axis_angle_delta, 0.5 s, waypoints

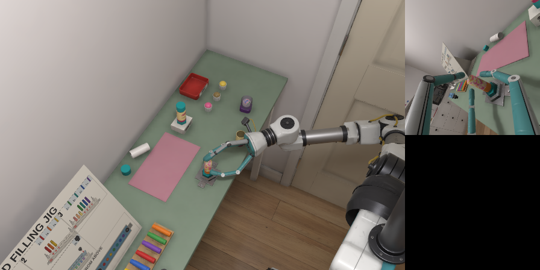R 548 -95 75, 51 84 -15, -7 -13 -99, 44, tips 0 -28 200, 26 12 199, -26 13 198. Base. Camera 164 471 1161, 35 -48 -81, -81 -59 0

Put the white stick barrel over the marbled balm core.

position: 5.5 1.2 7.6; rotation: -0.93 0.31 0.20 10.0; gripper: 4.5; thumb: 0.0 -0.1 0.0; index: -0.1 0.2 0.1; middle: 0.1 0.2 0.1
base: 0.0 0.0 0.0
